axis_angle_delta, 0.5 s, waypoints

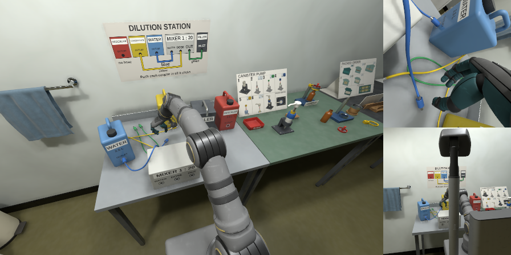R 619 130 132, 21 -21 -96, 24 96 -16, 31, tips 13 18 104, 20 61 106, 5 61 106. Base. Camera 21 136 658, 73 -21 -65, -27 -96 0

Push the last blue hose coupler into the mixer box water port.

position: 5.9 -2.6 -6.1; rotation: 0.85 -0.17 -0.50 14.8; gripper: 3.1; thumb: 0.0 -0.1 0.0; middle: 0.0 0.1 0.0
base: 0.0 0.0 0.0
